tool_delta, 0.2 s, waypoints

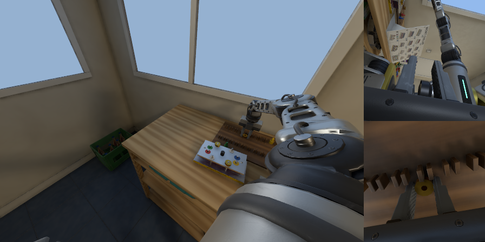R 395 518 558, 0 100 1, 83 0 -56, 27. L -251 319 40, 92 0 40, 0 -100 -1, 25. Base. Camera 1320, 0 59 81, 100 0 0

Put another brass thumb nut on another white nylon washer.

R500500498500500500474 L500500500 B500500500
